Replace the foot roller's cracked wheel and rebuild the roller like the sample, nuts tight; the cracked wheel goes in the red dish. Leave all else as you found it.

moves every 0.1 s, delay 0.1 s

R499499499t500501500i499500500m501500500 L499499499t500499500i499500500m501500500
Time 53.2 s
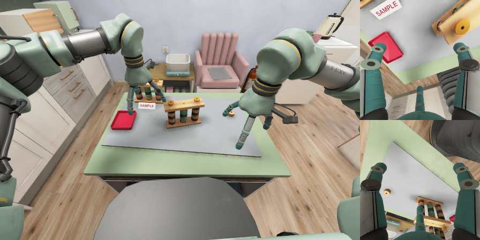C547 R554584320500600500400500495142t500418647i571541647m429541647e617545299 L462583358500600500600500505142t500582647i571459647m429459647e409529311

R496494503500503500500t500509500i492496500m508496500 L500497499500502500500t500491500i492505500m508505500
R491487510500507500500t500512500i490494500m510494500 L501494499500505500500t500488500i490506500m510506500
R485484519500510500500t500511500i491494500m509494500 L504492500500508500500t500489500i490506500m510506500
R479486527500510500500t500508499i491495499m509495499 L507491501500509500500t500492500i491505500m509505500
R475491532500509500500t500506500i491495500m509495500 L512492502500509500500t500494500i490506500m510506500
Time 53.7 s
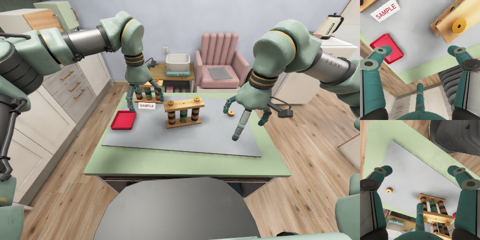C547 R550580326500600499400500504121t500431647i559534647m441534647e612543303 L463581358500600500600500498121t500569647i559466647m441466647e410527311

R474494535501508500500t500505500i491495500m509495500 L516493502500510500500t500495500i490506500m510506500
R474497535501508500500t500506500i490494500m510494500 L520495503500510500500t500495500i491505500m509505500
R474498535501508500500t500507500i490494500m510494500 L523496504500510500500t500493500i490506500m510506500
R473499534501508500500t500508500i490494500m510494500 L525496504501508500500t500492500i490506500m510506500
R473499535501509500500t500508500i490494500m510494500 L526497505501508499500t500492500i490506500m510506500
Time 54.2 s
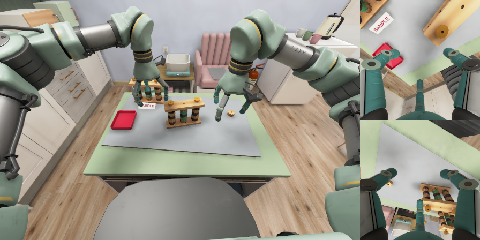C547 R538579343500600499402500517090t500442647i544525647m456525647e599541312 L473579360499600500599500483089t500558647i543475647m457475647e419525313

R473498535501509500500t500508500i490494500m510494500 L526498505501507499500t500492500i490506500m510506500
R474498535501509500500t500508500i490494500m510494500 L526499505500507499500t500492500i490506500m510506500
R474498535501508500500t500508500i490494500m510494500 L525500504500507500500t500491500i490506500m510506500
R474499534500507500500t500511500i495497500m505497500 L523500504500508500500t500490500i495503500m505503500
R474499534500507500500t500512500i496498500m504498500 L521500503500509500500t500488500i496502500m504502500
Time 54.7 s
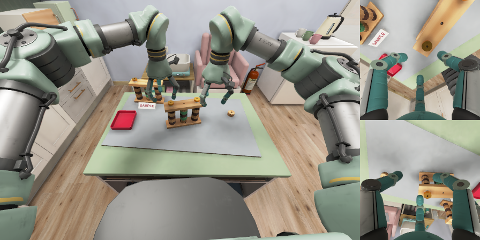C547 R528579357500600499404500528063t500454647i532518647m468518647e584539319 L483580362500600500596500473063t500546647i531482647m469482647e429525316

R474500533501507500500t500512500 L517501503500509500500t500488500
R477501529501508500500t500506499i490494497m510494497 L513502501500509500500t500494498i490506497m510506497
R481503523501508500500t500520493i472484487m528484487 L509502501501509500500t500479493i472516487m528516487
R488503515501507500500t500507499i493496498m507496498 L505501500501507500500t500498500i501500500m499500500
Rt500499501i508504502m492504502 L502500499
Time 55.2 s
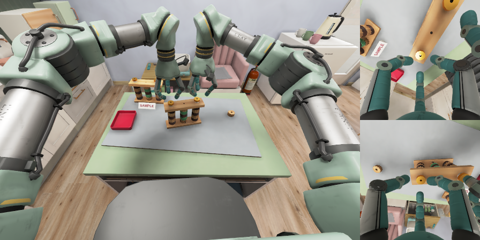C547 R519581369500600500408500539024t500474644i514508641m486508641e570538323 L488581364500600500592500460029t500528644i517490643m483490643e435525316

R498500502501502500500 Li516491506m484491506
hold
L500499498
hold
hold
hold
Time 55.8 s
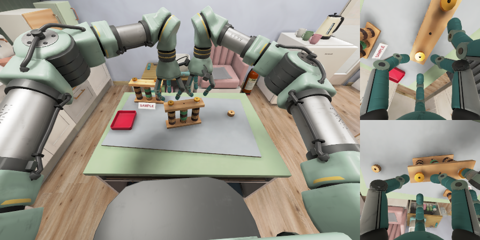C547 R519581370500600500409500540051t500466646i529517646m471516646e569538323 L489581364500600500592500460052t500534647i529484647m471484647e435525316

R499497497 L499498497
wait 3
R500499498
hold
R500501498t500505500i497498500m504498500 L500501499t500495500i495502500m505502500
R500510499500498500500 L500510499500498500500
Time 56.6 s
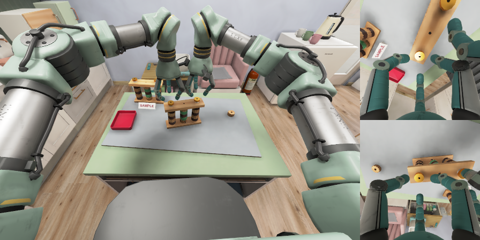C547 R519581369500600500408500540048t500468646i528516646m472516646e570538323 L488581363500600500592500460048t500532647i528484647m472484647e435525316

R501521500500496500500i496498500 L500520499500497500500t500495500
R501528500t500504500i497499500m503498500 L500527499499497500500t500495500i496503500m504503500
R501527500t500504500i497499500m503498500 L500526499t500495500i496503500m504503500
R500518499t500504500i497498500m503498500 L500518499t500495500i496503500m504503500
Rt500504500i497498500m503498500 L500509498t500495500i495502500m505502500
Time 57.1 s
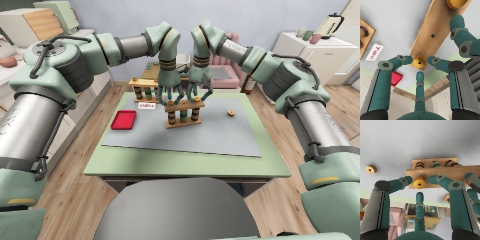C547 R519590370500600500407500537038t500474646i524514646m476513646e571545324 L489590363500600499593500463034t500525647i522488647m478488647e435531318

R499502498t500504500i497498500m503498500 Lt500495500i495502500m505502500
Rt500504500i497498500m503499500 L499500498t500495500i495502500m505502500
Rt500504500i497498500m503499500 Lt500495500i499500500m504503500
Rt500504500i497498500m503499500 Lt500499500m504503500
Rt500504500i497498500m503498500 Lt500500499i500500499m504503500
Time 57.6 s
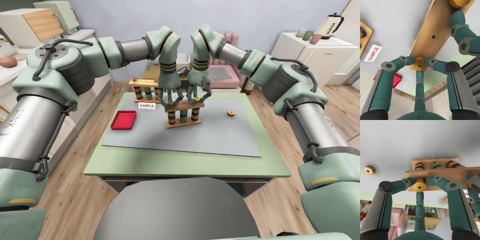C547 R519591370500600500407500537028t500480647i520511646m480511646e571545324 L489591363500600499593500463025t500520647i520488647m484491647e434532318

Rt500499500i497498501m503498501 Lm505503500
Ri497498501m499500501 Lt500493498i493505497m505503497
R499499499500499500500i496498500 L499499499501499500500t500488495i487508494m511506493
R499499499500497500500i495498500 L500499499501497500500t500483494i481511491m516509490
R500499499500490500500i495498500 L499499499500489500500t500484493m516509490
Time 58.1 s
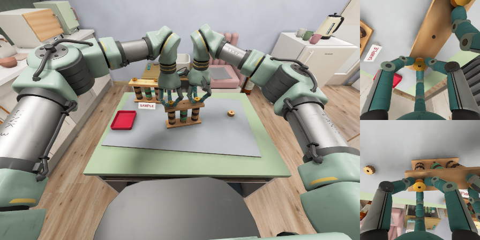C547 R519591370500600500406500535026t500478647i516509647m480511647e571545324 L489591363500600500593500464021t500519647i518489646m486492646e434532318

R500499498500470500500t500504499i495498498m506497498 L499499499500470500500
R500499499500450500500t500509497i491494495m512493495 L499499499500450500500i483511491m516511490e502511502
R500499499500436500500t500509496i490493493m513493494 L499499499500436500500t500483492i481512490m517512489
R500498499500431500500t500510495i488491492m514493493 L499499499500431500500t500481491i479513488m519513487
R500498499501430500500t500512495i486490491m515492492 L498499499500430500500t500479489i476514486m521514485
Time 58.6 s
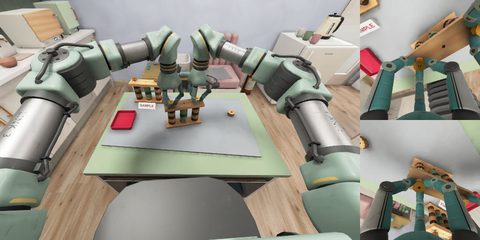C547 R519591370500600499408500461021t500480646i513509646m483510646e571542323 L489591364500600500592500539021t500519647i518490646m487491646e434535319

R500498499501430500500t500514494i484488490m517490491e498492500 L498499498500429500500
R499498499501430500500t500515493i482487488m519489489 L498499498500429500500i477513486
R499498498500430499500t500517491i480486486m521487487 L498499498500429500500m521515485
R499498498500429499500t500518491i479485485m522487486 L498499498500430501500e504513502
R499498498500429499500 L498499498499430501500
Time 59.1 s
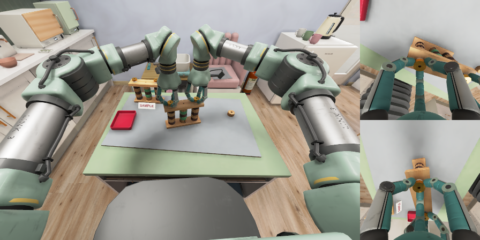C547 R519592370500600500486500401020t500481646i513509646m484510646e571537323 L489591364500600500515500599020t500519647i517489646m486492646e434539319

R499498498500429500500i480485486 L498499498499430500500
R499498498500430500500 L498499498499429500500
R500498498500430500500 L499499497500429500500i479515487m521515485
R499498498500430500500 L499499497500429500500e506515503
R499498498500429500500 L499499497500430500500
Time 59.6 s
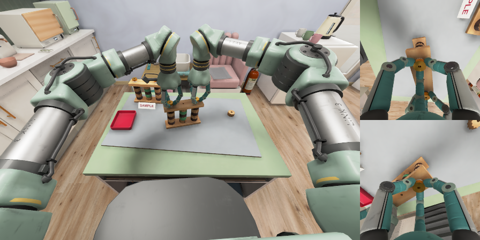C547 R519592370500600500577500436020t500481646i513509646m484510646e571533322 L489591364500600500423500563020t500519647i517489646m486492646e434544320

R499498498500429500500e496497500 L499499498500430500500
R499498499500429500500e495501501 L499499498500430500500e504506501
R500498498500430500500 L499499498500429500500
R500498498500430499500i481484486e497500500 L500499498500429500500e503498500
R500498498500433500500e495492499 L500499498500433499500
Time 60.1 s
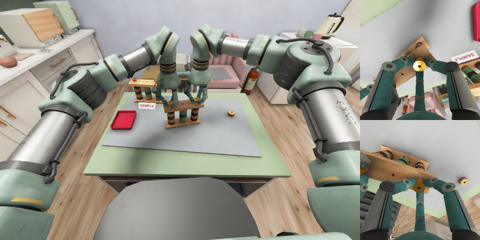C547 R519592370500600500597500524020t500481646i513509646m484510646e571531322 L488591363500600500403500476020t500519647i517489646m487492646e435547320

R500498499500446500500 L500499498500446500500m520516485
R500498499500462500500 L501499499500462499500
R501498499500479500500 L501499499500479500500
Rt500513494i487488492m514491493
hold
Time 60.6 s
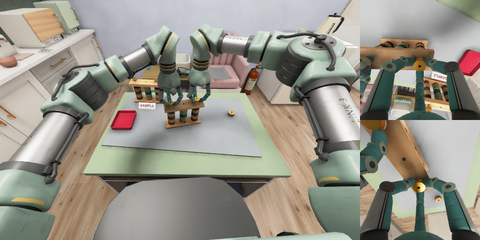C547 R519591370500600500570500571020t500480646i514508646m484510646e571529321 L489591363500600500430500429020t500519647i517490646m487492646e435548320

hold
Ri487489492m513491493 Lt500480490i480514488m519514487
R500498498500503500500t500506498i493495497m506496497 L501499498500504500500t500490496i490507495m509508495
R500498498500507500500t500500499i500501500m499500500 L501499498500507500500t500501500i500500501m500500501
R500498498500514500500t500499500i501501500m499501500 L500498497500514500500t500502500i501499500m499499500
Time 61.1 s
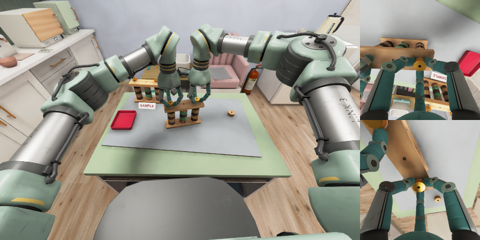C547 R519591370500600500572500569022t500479647i515508647m484510646e571529321 L489591363500600500428500431022t500520647i517489646m486492646e435548320

R499498497500522500500t500498500i502501500m498501500 L500498497500522500500t500502500i503499500m498498500
R499498497500538500500t500497500i503502500m497502500 L499499497500538500500t500503499i504498499m498498499
R498498497500553500500t500496500m496502500 L499499498500554499500t500504499i505498499m495496499
R499499498500564500500t500498499i503502499 L499498498500565499500i503499500m494496499
R500499498500569500500 L499498498500569499500t500502500m494496499
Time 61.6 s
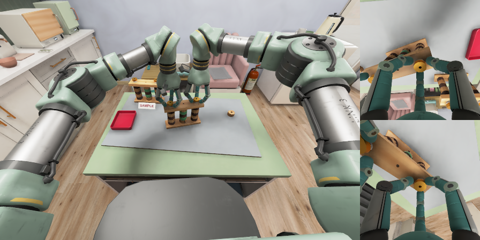C547 R519591369500600500598500519032t500475646i520511647m480513646e571530321 L489591363500600500402500482034t500525646i522487646m480488646e434544320

R500499498500570500500t500501500e498512503 L499498498500570500500m497498500
R500499498500571500500i499500499 L499498499500570500500m499500501
R499499499500570500500i502501501 L500499499501570500500m501501501
R500499499500570500500t500499500 L500499499501570500500
R499499499500570500500t500499500 L499499499501570500500
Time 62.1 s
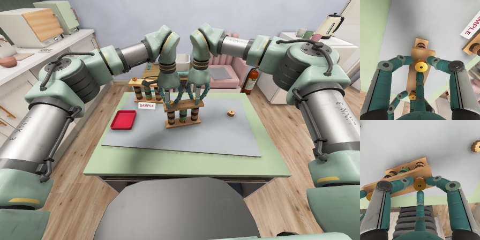C547 R519591369500600500567500426033t500475646i521512647m479513646e571533322 L488591363500600500433500574036t500526646i523487646m477487647e433539319

R500499498500570500500m499500500 L499498499500570500500
R499498498500571500500i501501500 L499498499500570500500
R500499498500571500500 L500498498500570500500
R499499499500570500500e496514503 L500499498500570500500
R500499499500570500500 L500499498500570500500
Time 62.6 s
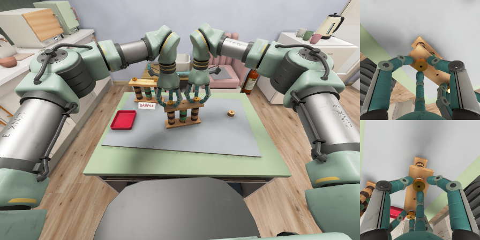C547 R519591369500600500462500408035t500475646i522513647m478513647e572537323 L488591363500600500538500592036t500526646i523487646m478487647e433534318

R500499499500570500500 L499499498500570500500e503497500
R500499498500570500500 L499499499500570500500
R499499498500570500500 L499498499500571499500
R499498498500570500500 L500498499500571499500
R499498499500571500500 L500498498500570500500
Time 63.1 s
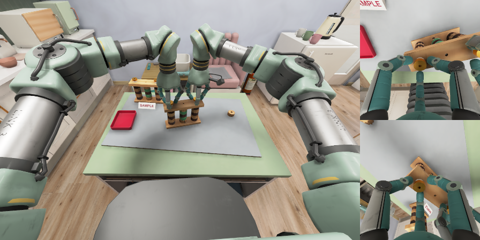C547 R519591369500600500401500485035t500475646i522513647m478513647e571542323 L488591363500600500599500515036t500526646i523487646m478487647e434531318

R500499499500567500500 L500499498500566500500
R500499499500548500500 L499499499500547500500
L499499499500526500500
hold
hold
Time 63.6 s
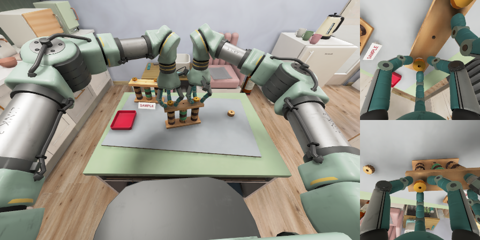C547 R519591370500600500407500537035t500475646i522513647m478513647e571545324 L488591363500600500593500463036t500526646i523487646m478487647e434529317

hold
R500498498500497500500t500503500i496498500m503498500 L500499498500497499500t500496500i497502500m504502500
R500498498500491500500t500511500i489494500m510494500 L500499498500490499500t500488500i490506500m510506500
R500498499500472500500t500511500m510494500 L500499498500471500500m510506500
R499499499500452500500t500500499i498499499m502499499 L499498499500452500500t500497500i497501500m502501500
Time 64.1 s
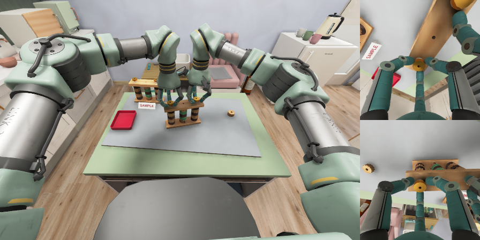C547 R519591370500600500404500527023t500481647i516510648m482511648e571544324 L488591363500600500596500473023t500519647i519489648m484491647e434529317

R499499498500437500500t500500498i497498496m505497496e499493499 L499499498500437500500t500499497i495502496m502501497
R499500498500431500500t500503497i495496495m508496495 L499499498500431500500t500496496i491505494m506503495e501512503
R499499498500430500500t500505498i494496496m508496496 L499499498500430500500t500493496i490506494m508505495
R499498498500429500500t500506497i493496496m508496496 L499498498500429500500i491505496m507503497
R500498498500430500500m508496496 L499498498500429500500
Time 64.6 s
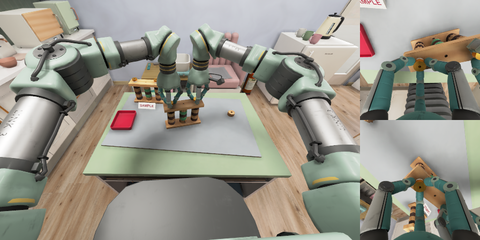C547 R519591369500600500423500436023t500480646i516509645m483509646e571540323 L489591363500600500577500564022t500520646i518490646m484492645e433533318

R500498498501430500500 L499498498500429500500
R499498498501430500500 L499498498500430500500i492505496
R499498498501429500500 L499498498500430500500
R499498498500429499500 L499498498500430500500
R499498498500429499500 L499498498499429500500e503513502
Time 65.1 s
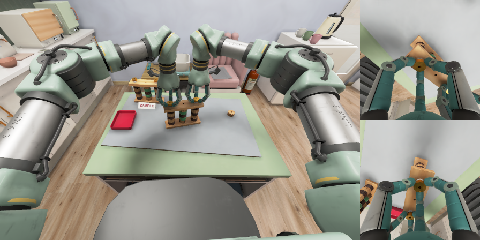C547 R519591369500600500515500401022t500480645i516509645m483509646e571535322 L489591363500600500485500599022t500519646i517490646m484492645e433536318

R499498499500430499500 L499498498499429500500
R500498499500430500500 L499499498499429500500
R500498499500430500500e495497501 L499498498500430501500
R500498498500430500500 L499498498500430501500
R500498498500429500500 L500498498500430500500
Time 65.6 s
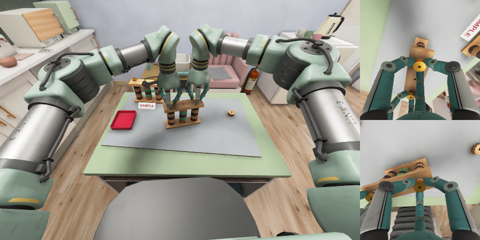C547 R519591369500600500592500462023t500480645i516509645m483509646e571532322 L488591363500600500408500538022t500519646i518490646m484491645e433540319

R500498498500429500500 L500499498500430500500e506516503
R500498498500429500500 L500499499500430500500
R500498499500432500500 L500498499500432500500
R501498499500444500500 L500498499500444500500
R501497498500460500500 L500498498500460500500
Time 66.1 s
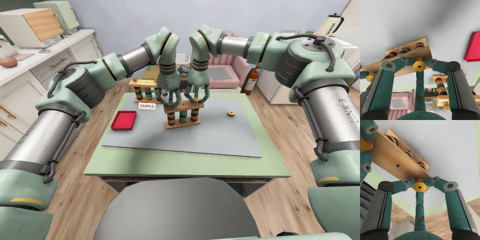C547 R519592370500600500583500556023t500480645i516509645m483509645e571529321 L488592363500600500417500444022t500519646i518490646m485492645e434547320

R500497498500478500500 L500498498500478500500
Rt500503499i497498499m505498498 L500498498500490500500t500496498i496504497m502501499
hold
hold
Lm503501499
R500498498i496498498
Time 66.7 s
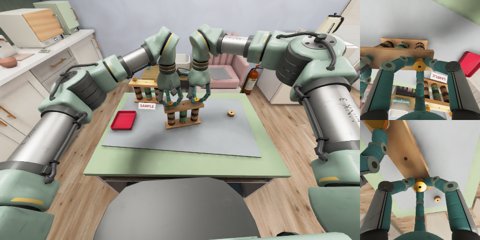C547 R519592369500600500570500571023t500480645i517509646m483510646e570528321 L488591363500600500430500429023t500520646i518491645m484491646e434547320

hold
hold
L501497498
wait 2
R500498498500503500500t500502499i498499499m502499499 L500497499500503500500t500498499i498502499m502501499
R500498498500506500500t500499500i500499500m500499500 L500497499500506500500t500499500i500499500m501500500
R500496498500513500500t500498500i501501500m498501500 L500496499500513500500t500501500i501499500m499499500
R500496498500521500500t500497500i502501500m497501500 L500495498501521500500t500503500i502498500m497498500
R500496499500538500500 L500496498500538500500i502499500
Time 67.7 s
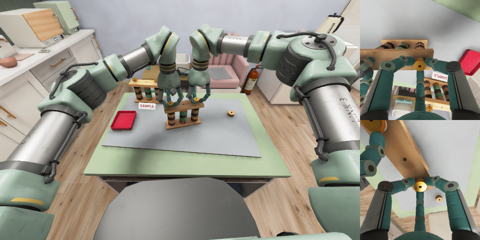C547 R519591369500600500576500565026t500479645i519510646m482510646e570528321 L488591363500600500424500435025t500521646i519490645m483491646e434546320

R500497499500554500500t500499500 L499498498500554500500
R500498499500565500500e497511503 L499499499500565500500i500501500
R500499498500569500500 L499499499500569499500t500502500i501499500m498498500
R500500498500570500500t500499500i501501500m499501500 L499499499500570500500i501499501m498498501
R500499498500570500500t500498501i502502501 L499498498500570500500i501498501m498498501
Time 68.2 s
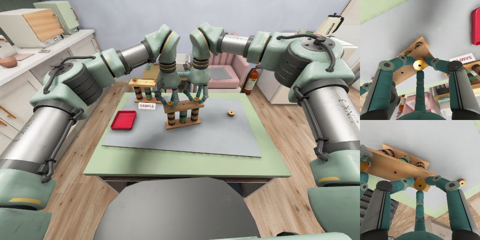C547 R519590370500600500599500489029t500477645i520510646m480511646e571531322 L489590363500600500401500511031t500524646i521489645m480489646e434540319

R499498499501570500500m498501501 L500498498500570500500m498499501
R499498499500570500500t500498501 L500498498500570499500
R499499498500570500500i501501500m499501501 L500499499500570499500i501499500e502494499
R500499498500571500500 L499499499500570500500t500501501
R500499498500571500500 L499499499501570500500
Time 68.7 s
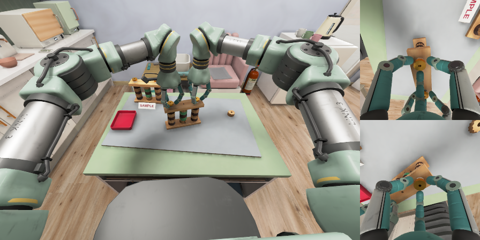C547 R518590370500600500542500409034t500475646i522512647m478512647e571534322 L489590363500600500458501591034t500525646i522488646m478488647e433536319

R500499499500570500500 L500499498501570500500
R500499498500570500500e497515503 L500498498500570499500
R500499499500570500500 L500498498500570500500
R499499498500570500500 L499499499500570500500
R499499499500570500500 L500499499501571500500
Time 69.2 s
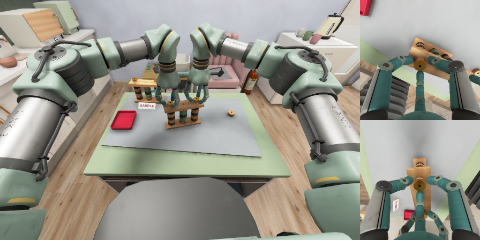C547 R519590369500600500444500417035t500475646i522513647m478513647e572539323 L488590363500600500555500583035t500526647i523487646m478488647e434532318

R499499498500570500500 L499499499500571500500
R499499498500570500500 L499499498500571500500e502498499
R500498498500570500500 L499498498500570500500
R500499499500567500500 L500498498500566499500
R500498499500548500500 L500498499500547500500
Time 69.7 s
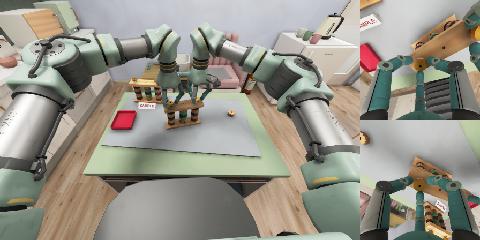C547 R519590369500600500401500514035t500475646i522513647m478513647e571543324 L488590363500600500599500486035t500526647i523487646m478488647e434529317

L500499499500525500500
R500499498500508500500
hold
L499499498
Rt500503500i496498500m504498500 Lt500495500i497502500m504502500
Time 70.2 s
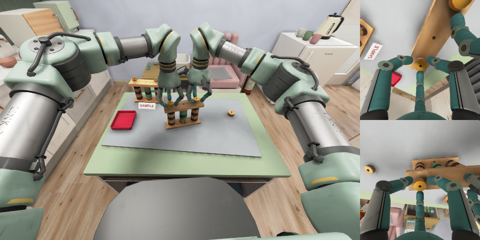C547 R519590369500600500407500536035t500475646i522513647m478513647e571544324 L488590363500600500594500465035t500526647i523487646m478488647e434528317

R500498499500497500500t500511500i490494500m511494500 L499499498500497500500t500487500i490506500m511506500
R499498499500491500500t500511500i490494500 L500499498500491500500
R499498499500472500500t500502500i497498499m503498499 L500499498500472500500t500497499i491505500m505503499
R499499498500452500500t500501498i494497496m506496496 L499499499500452500500t500496498i498501499m504503498
R500499499500436500500t500505496i490495494m511494493 L499500499500437500500t500492496i494503496m508506495
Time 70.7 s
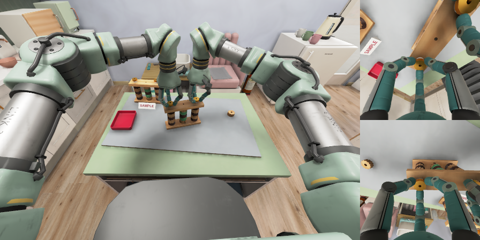C547 R518590370500600500401500511024t500480647i517510647m482510648e571543324 L488590363500600500599500490023t500520648i517490648m483490648e434529317

R500499499500431500500t500507496 L499499499500431500500t500488496i490505494m512508494
R500498499500430500500i492495495m511496494 L500499499500430500500t500488495i489507494m513509493
R500498498500430500500 L499499499500429500500e501512503
R500498498500430500500e497494500 L499499499500429500500
R499498498500429500500m510495495 L499499499500429500500m512510493
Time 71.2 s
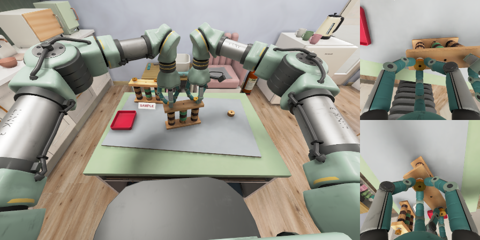C547 R519591370500600500447500415022t500481646i517509646m483509646e571538323 L488590363500600499553500585021t500518647i516490647m484489647e434532318

R499498498500429500500 L499498499500430501500
R499497498500429500500 L499498499500430501500
R499497498500430500500 L499499498500430500500
R499497498501430500500 L500499498501430500500
R499498498501430500500 L500499498501430500500e503514503
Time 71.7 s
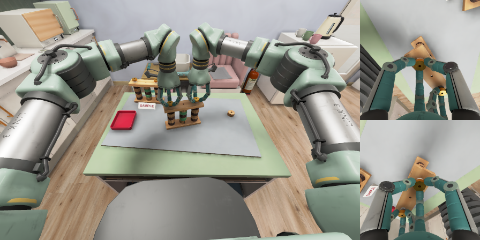C547 R519591369500600500536500407022t500481646i517509646m483509646e571534322 L488590363500600500464500593021t500518647i516490647m484490647e433536318

R500498499500429500500 L500499499500429500500
R500498499500429500500 L500499499500429500500
R499498499500429500500 L499499499500429500500
R499498498500430500500 L499499499500430500500
R500498498500430500500 L500499499500430500500
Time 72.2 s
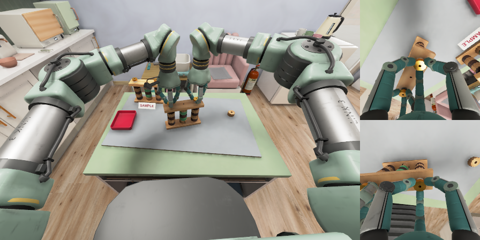C547 R518590370500600500600500493022t500481645i517509646m484509646e571530322 L488590363500600500400500507021t500518647i517490647m485490647e433540319

R500498498500430500500 L500499499500430500500
R500498498500432500500 L499499499500432500500m511511494
R500497499500444500500 L499499499500444500500e504514501
R500497499500459500500 L499499499500459500500
R500497499500478500500 L499499499500477500500
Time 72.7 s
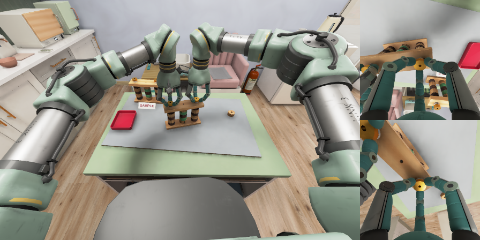C547 R519590369500600500575501566022t500481645i517509646m484509646e570527321 L488590363500600500425500434021t500519647i517491647m485490647e434545320

R500498498501490500500t500504499i494498498m506497498
R500498498 Lt500490496i489506495m509510495
Lt500489496i488507494m510511494
Rt500504498m506497497
R500498499t500503498i495498498m504498498 L499499499500501500500t500492496i491505495m508508495
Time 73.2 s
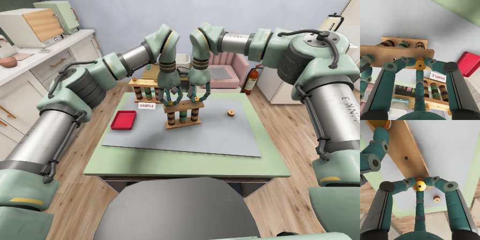C547 R518590370500600500569500572023t500480646i517509646m483510646e570527321 L488590363500600500431500428021t500519648i516490647m484490647e434546320

R500498499500503499500t500501499i498499499m502499499 L499499499500503500500t500497499i497502499m503503499
R500498499500507499500t500499500i501500500m499500500 L499499499500507500500t500501500i501500500m499499500
R500498498500514500500t500498500i502501500m498501500 L499499498500514500500t500502500i502499500m498499500
R500498498500522500500t500497500i503502500m497502500 L499499498500522500500t500503500i503498500m497498500
R499499498500538500500t500497500i503503500m497502500e497509503 L500499498500538500500t500504500i503498500m496498500
R499499498500553500500m496502500 L500499498500553499500t500506499i506497499m494497499
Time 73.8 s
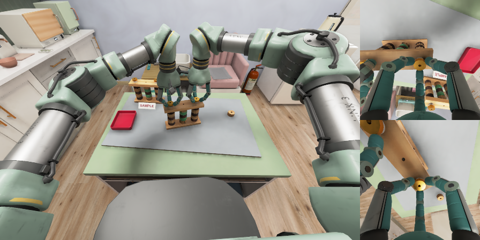C547 R519590369500600500584500554030t500477646i520511646m480511647e570528321 L488590363500600500416499446029t500522648i520488647m481489647e434544320

R499499498500565500500t500498500i502502500 L500498498500565499500t500504499i504498499m496498499
R500498499500569500500m498501500 L499498498500569499500i502499500
R500499498500570500500 L500498498501570500500m499500500
R500499499500570500500t500499501 L500498499501570500500
R500499498501570500500 L500499499501571500500i499501500
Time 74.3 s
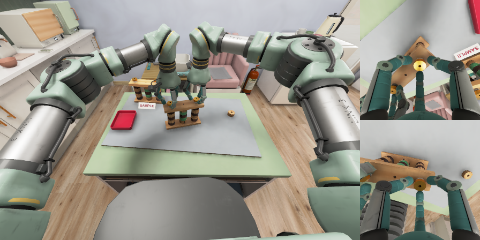C547 R519590369500600500595500470035t500475646i522512646m478513647e571531322 L488590363500600500405500530037t500526647i523486647m478487646e433539319

R500498499501571500500 L500498499500571500500
R500499498501571500500 L500499498500571500500e502495499
R500499498500571501500 L499498498500570500500
R499499498500570501500e498514503 L499499498500570500500
R499498499500570500500 L499499499500570500500
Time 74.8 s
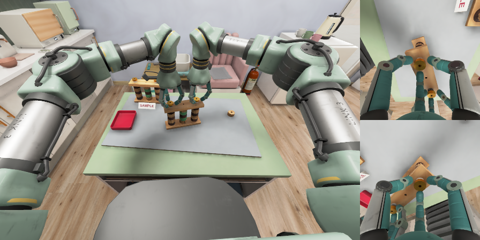C547 R519590369500600500523500403035t500474647i522512646m478513647e572534322 L488590363500600500477500597036t500526647i522487647m477487647e433535319

R499499499500570500500 L500499499500570500500
R500499499500570500500 L500498499500570500500
R500499498500570500500 L499498499500570500500
R500499498500570500500 L499498499500571499500
R499499498500571500500 L500499498500571499500
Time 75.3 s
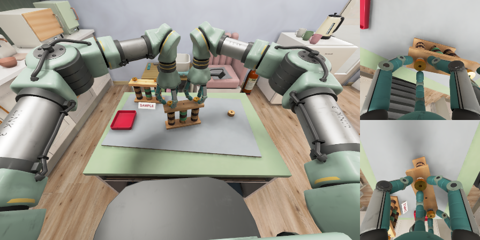C547 R519590369500600500429500430035t500474647i522512646m478513647e571538323 L488590363500600500571500570036t500526647i522487647m477487647e434531318

R499498499500571500500 L500499498500571499500
R499499499500571500500e494515503 L500499498501570500500
R500499499500567500500 L499498499501566500500
R500499498500547500500 L499499499500547500500
R500499498500525500500 L499499499500526500500
